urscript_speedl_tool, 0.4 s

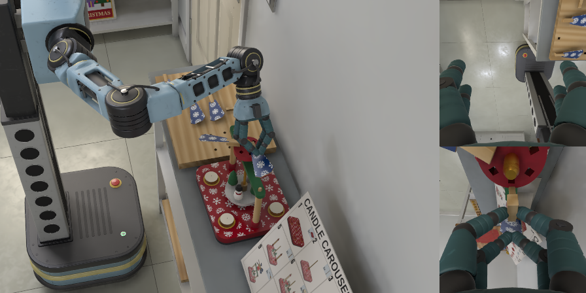R 134 1186 1015, 18 85 -49, 95 -1 32, 6, tips 19 -12 131, 19 11 131, -19 4 130, -19 -7 130. L -112 1156 1722, 0 100 0, 23 0 -97, 112, tips 19 66 131, 19 -66 131, -19 -66 131, -19 66 131. Base. Camera 1475, 3 76 65, 100 -4 0

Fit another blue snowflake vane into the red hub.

speedl(in_tool([0.003, -0.001, -0.001, 0.00, 0.00, 0.00]), a=5) # right
rq_move(255) # right
set_thumb([0.000, 0.000, 0.000]) # right
set_index([0.000, 0.000, 0.000]) # right
set_middle([0.000, 0.000, 0.000]) # right
set_ring([0.000, 0.000, 0.000]) # right
speedl(in_tool([0.000, 0.000, 0.000, 0.00, 0.00, 0.00]), a=5) # left
rq_move(0) # left
set_thumb([0.000, 0.000, 0.000]) # left
set_index([0.000, 0.000, 0.000]) # left
set_middle([0.000, 0.000, 0.000]) # left
set_ring([0.000, 0.000, 0.000]) # left
set_base([0.000, 0.000, 0.000])
